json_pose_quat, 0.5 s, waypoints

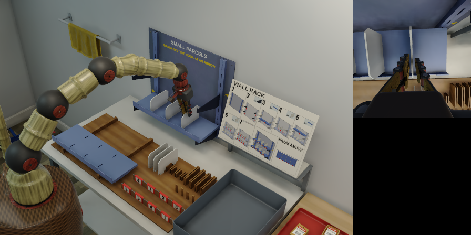R 829 241 202, 24 11 -97, 42 -91 -1, 14. Camera 93 -1260 1425, 33 73 -60, 91 -41 1
{"arm": {"position": [0.829, 0.241, 0.202], "rotation": [0.031, -0.969, -0.210, -0.128], "gripper": 0.014}}

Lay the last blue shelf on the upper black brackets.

{"arm": {"position": [0.753, 0.207, 0.241], "rotation": [0.045, -0.955, -0.260, -0.135]}}
